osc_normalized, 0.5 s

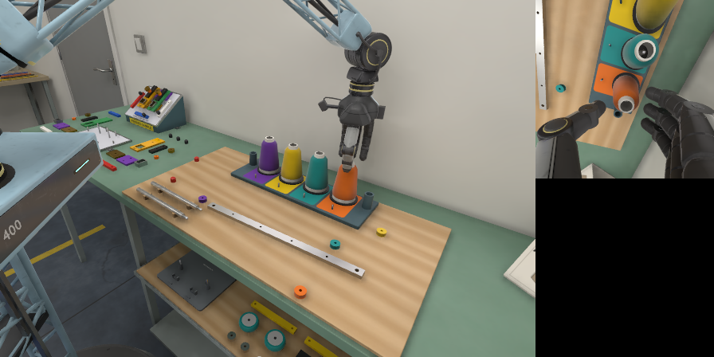R 791 346 162, 1 0 -100, 42 91 0, 64, tips 0 -44 176, 30 42 178, 0 43 178, -30 41 178. Base. Camera 531 -416 526, 3 87 -49, 100 -3 2

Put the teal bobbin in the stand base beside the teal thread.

[0.000, 0.003, 0.078, 0.000, 0.000, 0.000, 0.15, 0.000, 0.000, 0.000, 0.000, 0.012, 0.003, 0.000, 0.000, 0.000, 0.000, 0.018, 0.003, 0.000, 0.000, 0.000]
